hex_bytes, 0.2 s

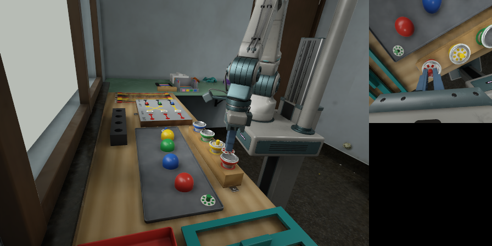R 162 284 527, -1 100 0, 15 0 99, 11. Camera 408, 3 39 92, 100 -8 0

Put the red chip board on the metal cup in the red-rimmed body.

7A9815834800800800ED3
